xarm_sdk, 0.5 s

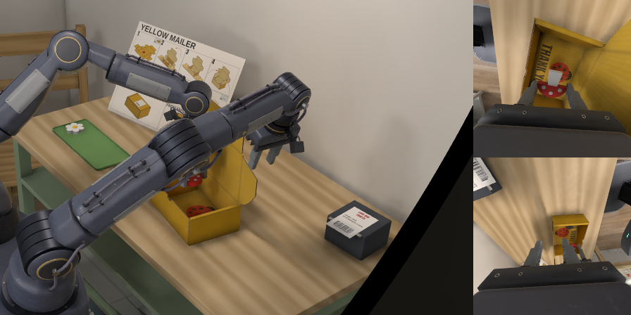R 596 -222 244, 3 34 -94, -100 10 0, 40. L 536 -39 120, 0 0 -100, 100 8 0, 56. Base. Camera -441 -1342 1161, 56 65 -51, 78 -62 7
right.set_servo_cartesian([595.8, -221.9, 244.1, 179.9, 19.9, -95.7])
right.set_gripper_position(310)
left.set_servo_cartesian([535.8, -39.3, 119.7, -179.9, 0.2, 94.8])
left.set_gripper_position(436)
base.move(0.0, 0.0, 0.0)

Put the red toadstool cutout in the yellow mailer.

right.set_servo_cartesian([595.8, -221.8, 244.1, 179.9, 19.8, -95.7])
left.set_servo_cartesian([536.6, -49.1, 120.2, -179.9, 0.2, 93.0])
left.set_gripper_position(358)
base.move(-0.2, -0.1, 0.0)
